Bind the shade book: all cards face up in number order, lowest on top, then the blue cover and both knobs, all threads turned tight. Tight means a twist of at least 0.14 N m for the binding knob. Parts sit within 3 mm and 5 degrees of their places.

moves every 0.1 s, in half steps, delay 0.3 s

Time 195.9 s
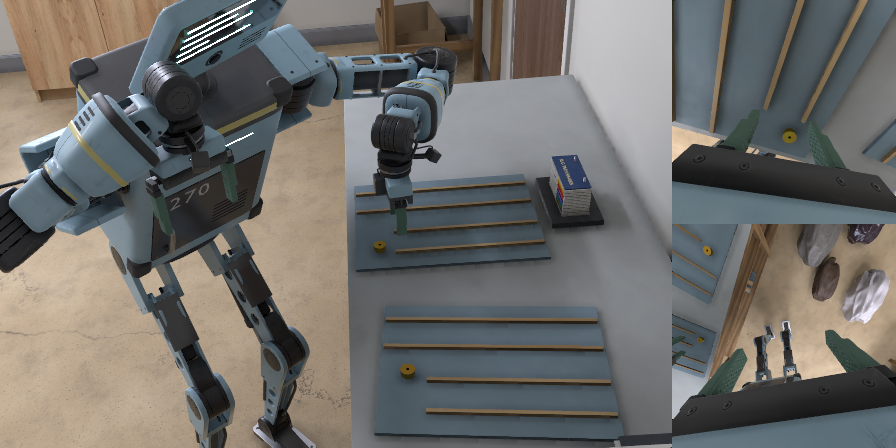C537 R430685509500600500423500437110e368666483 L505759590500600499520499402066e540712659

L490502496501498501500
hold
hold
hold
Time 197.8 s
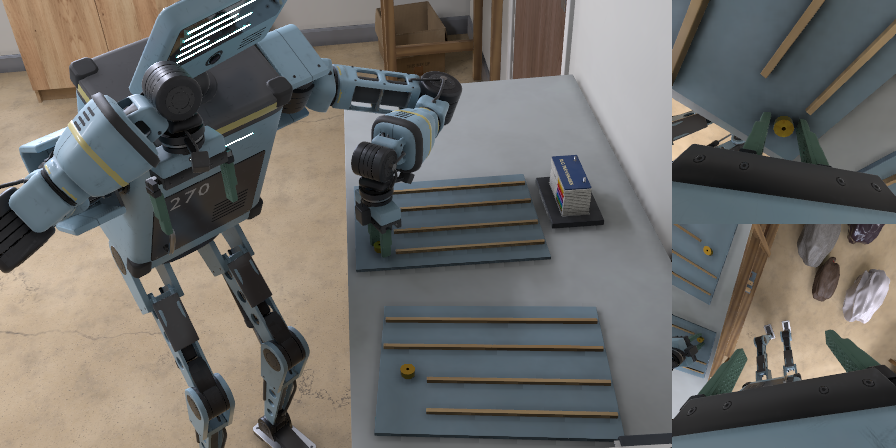C537 R430685509500600500423500437110e368666483 L501770587500600500544500410037e539720654

L500500500500500500500
hold
L500494500
L504466501500498500500e507478499
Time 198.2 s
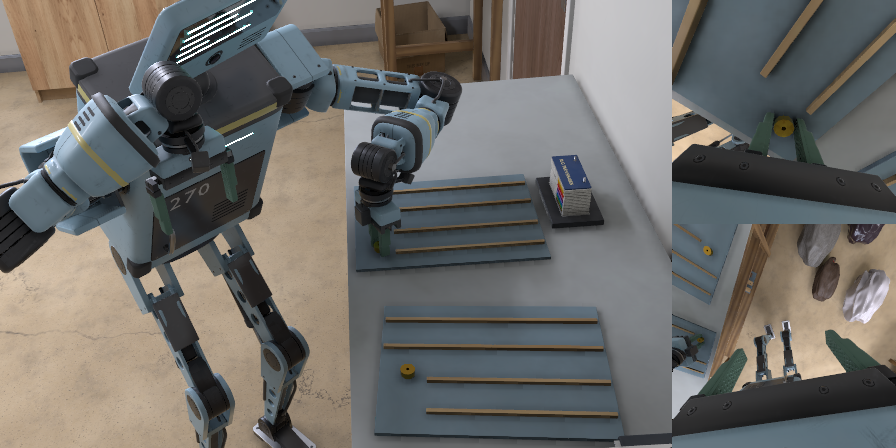C537 R430685509500600500423500437110e368666483 L501770587500600500544500410025e539720654

L513440504500494500500
L546444519500484500500
L582464535500474500500
L600476542500464500500
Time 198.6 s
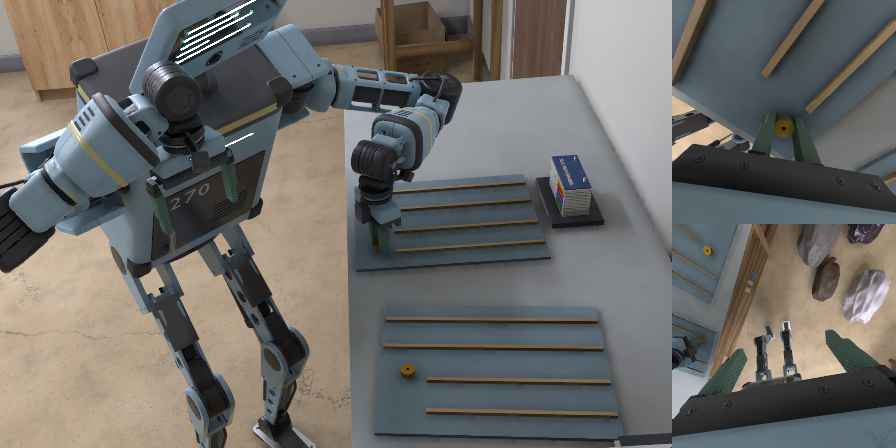C537 R430685509500600500423500437110e368666483 L502765587500600500545500411024e540716654

L601480541500458500500
L601478541500452500500
L601476541500450500500
L603474542501450499500
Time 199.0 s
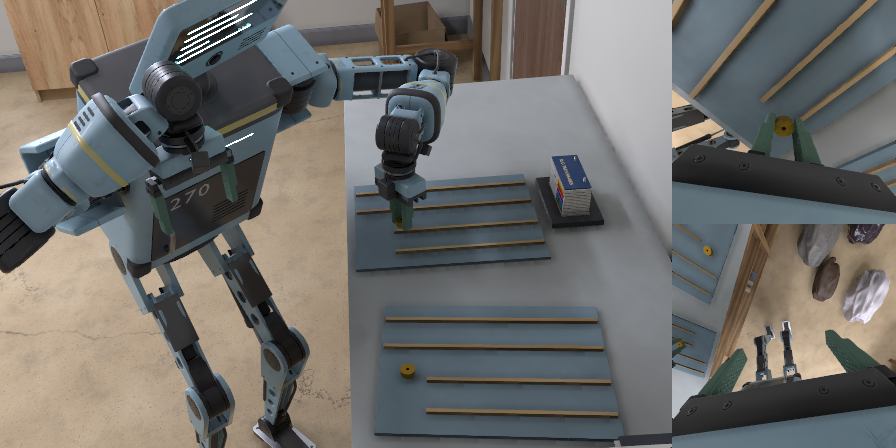C537 R430685510500600500423500437110e368666483 L519757594500600500563500422024e537706671

L603476542501448499500
L604476544499446499500
L601476544499442499500
L601478544501438499500
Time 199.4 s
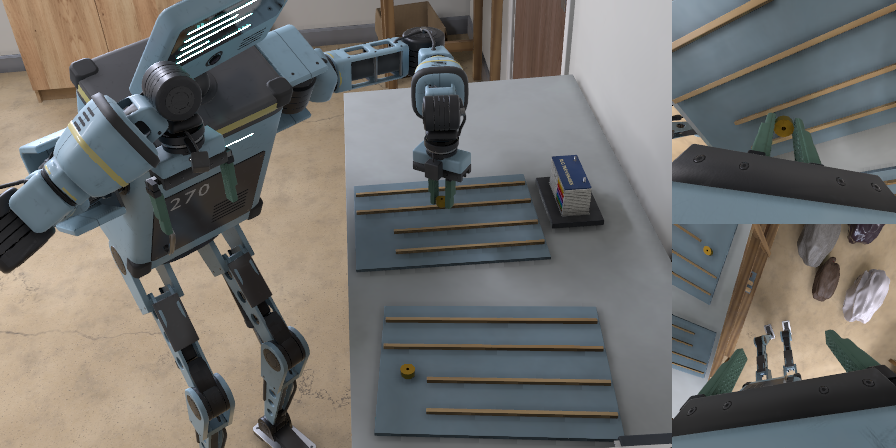C537 R430685509500600500423500437110e368666483 L543752604500600500590500455024e533700680

L603480542501434499500
L604484541500442500500
L603488542500452500500
L603494542501460499500e513506476
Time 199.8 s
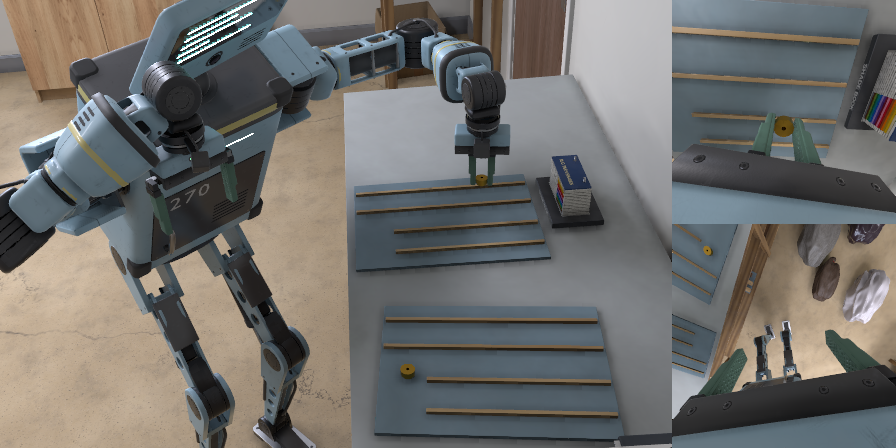C537 R430685509500600500423500437110e368666483 L563747613500600500600500494024e532698683

L604498541501464499500e516504468
L606500539500466497500e522512454
L601502538501468499500e522514445
L582504535501474499500
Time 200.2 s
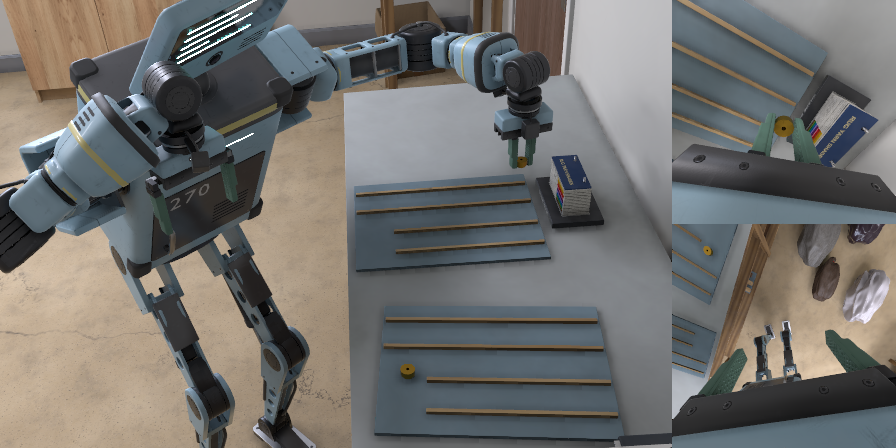C537 R430685509500600500423500437110e368666483 L585745622499600500596501529024e534699677

L563502525501482499500
L542500515501490499500
L523500506501496499500
L510500502
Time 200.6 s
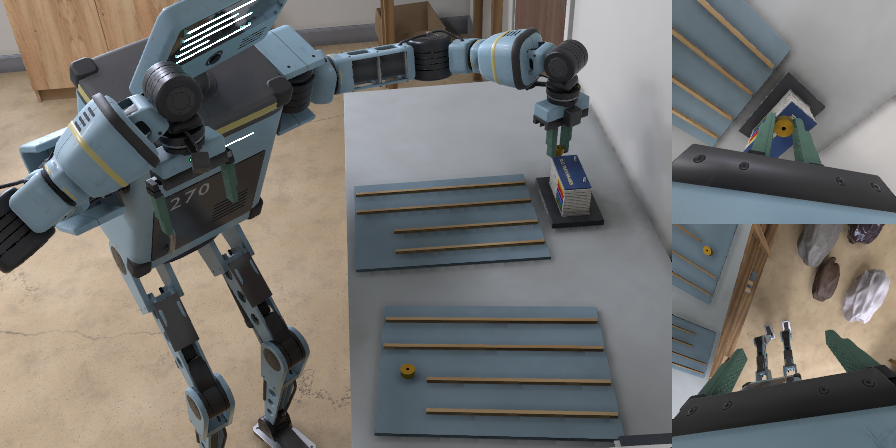C537 R430685509500600500423500437110e368666483 L606745631499600499586501551024e539702666

hold
hold
hold
hold
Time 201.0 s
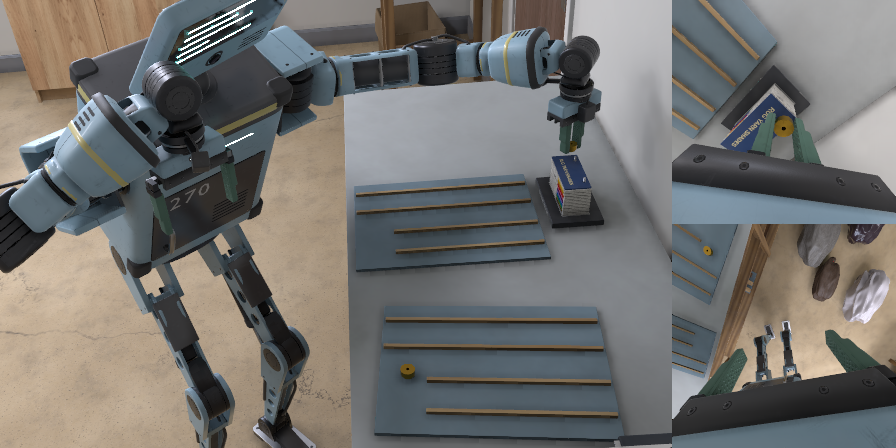C537 R430685509500600500423500437110e368666483 L610745632500600500585500553024e540702663

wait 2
L501500499
L504502493
L506502492
L507504490
L506504492
L506502492
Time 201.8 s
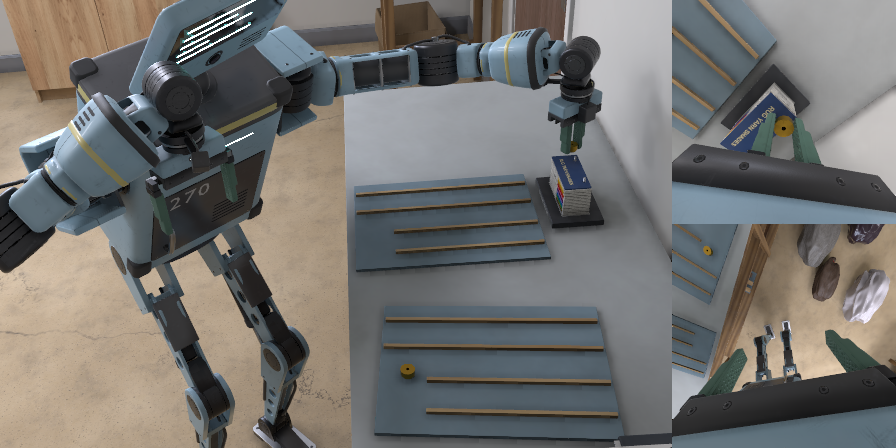C537 R430685509500600500423500437110e368666483 L610746631500600500585500553024e540702661

L504502490
L503504494
L501506499
L500508500
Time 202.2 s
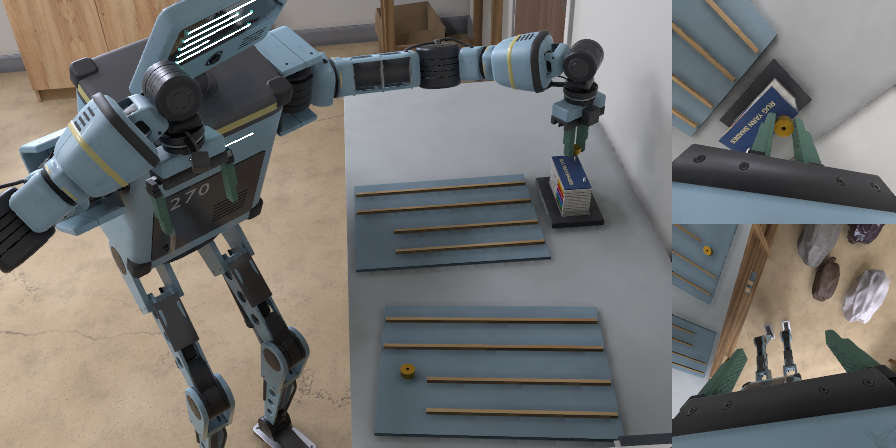C537 R430685509500600500423500437110e368666483 L611746629500600500585500553024e541702658

L500508500
L500508500
L500508500
L500498500
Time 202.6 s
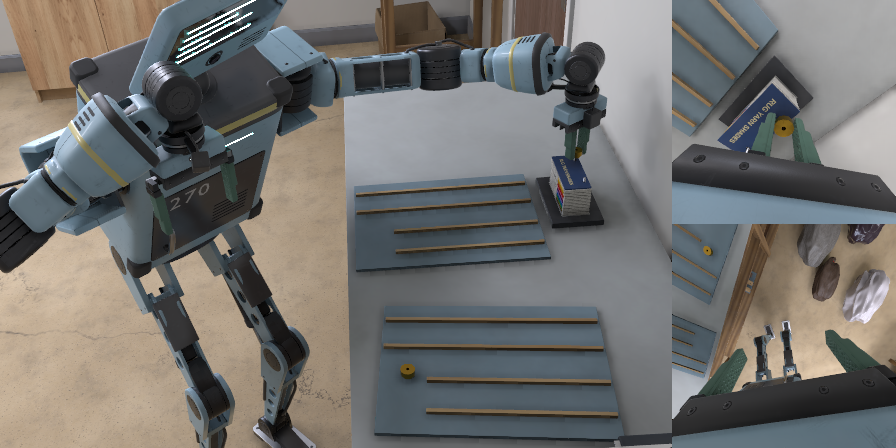C537 R430685509500600500423500437110e368666483 L612748628500600500585500553024e541702658

hold
hold
hold
hold
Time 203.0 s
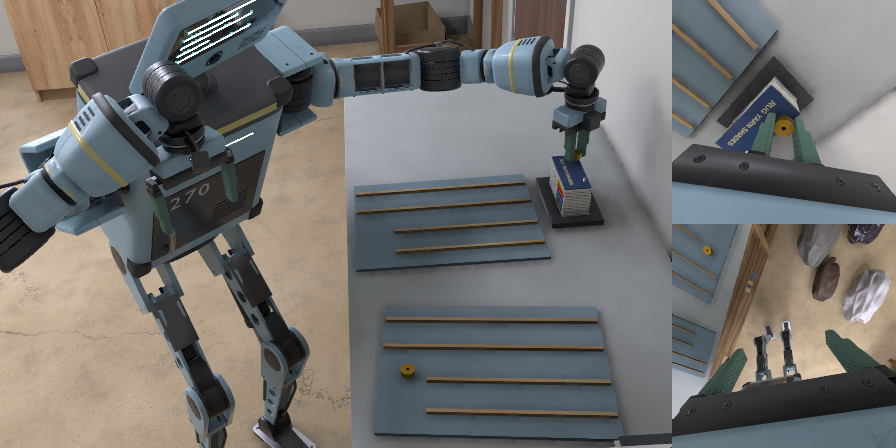C537 R430685509500600500423500437110e368666483 L612748628500600500585500553024e541703658

hold
hold
L500498500
L500496500
L500496500
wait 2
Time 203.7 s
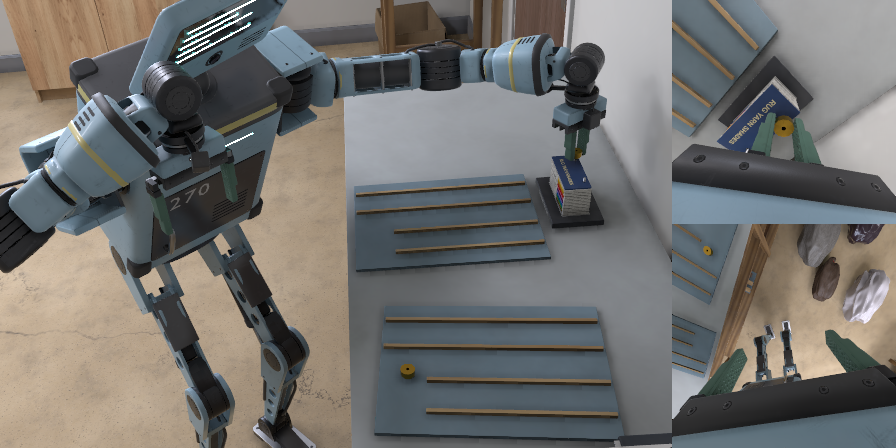C537 R430685509500600500423500437110e368666483 L612748628500600500585500553024e541702658

L500502500
L500506500
L500508500
L500508500
L499506501
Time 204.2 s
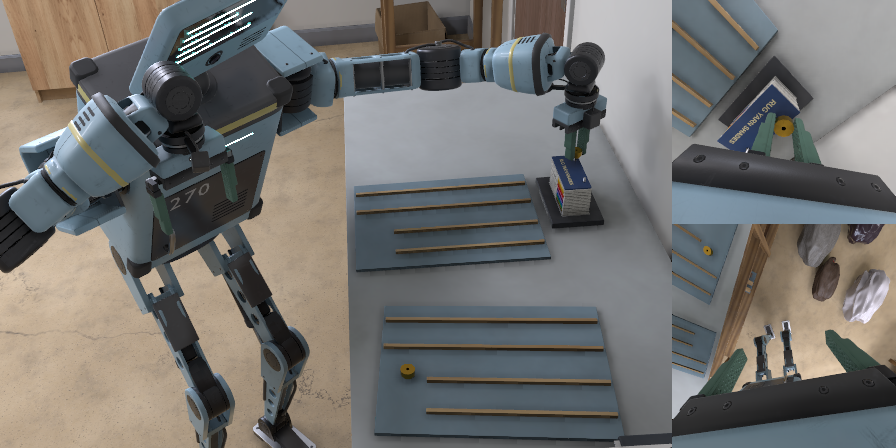C537 R430685509500600500423500437110e368666483 L612748628500600500585500553024e541703658

L500506500
L500500500
hold
hold
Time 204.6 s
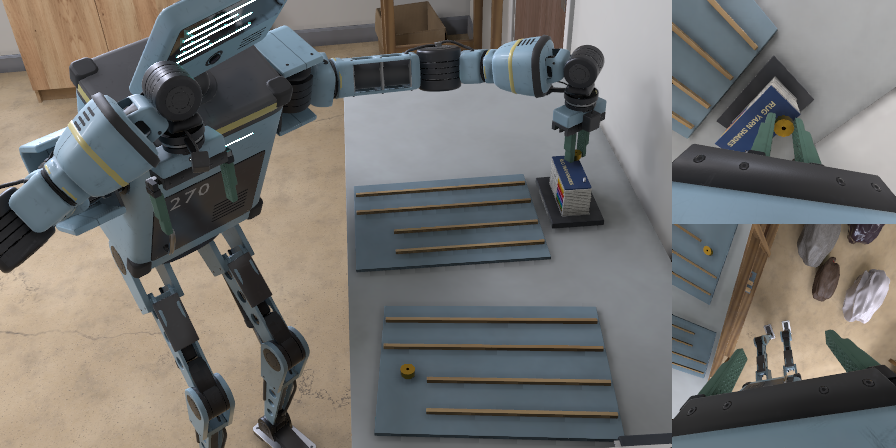C537 R430685509500600500423500437110e368666483 L612749628500600500585500553024e541703658

hold
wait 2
L500500500501548499500
L500500500501596499500
L500500500500614500500
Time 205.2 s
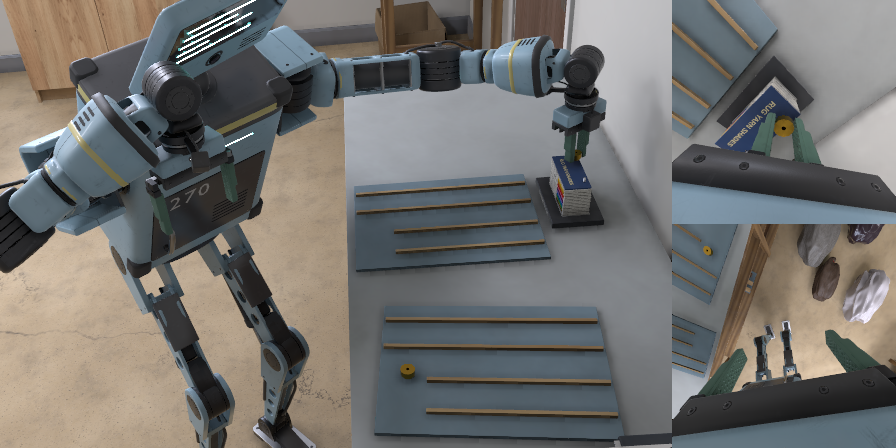C537 R430685509500600500423500437110e368666483 L612749628500600500585500553024e541703658

L500500500500618500500
L500500500500618500500
L497500500500618500500
L497500500500618500500e500490506
